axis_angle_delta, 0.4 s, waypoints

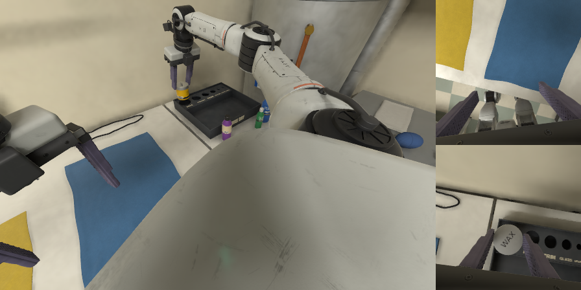R 582 -632 139, 31 -11 -94, -37 -93 -1, 60. L 368 -64 201, 0 0 -100, 0 -100 0, 128. Base. Head -63 45. Camera 108 -72 476, 32 -62 -71, -89 -46 0

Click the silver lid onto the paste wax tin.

right position: 0.4 -1.2 -0.7; rotation: -0.40 -0.21 -0.89 2.2; gripper: 5.0
left position: -0.1 0.0 0.0
base: 0.0 0.0 0.0
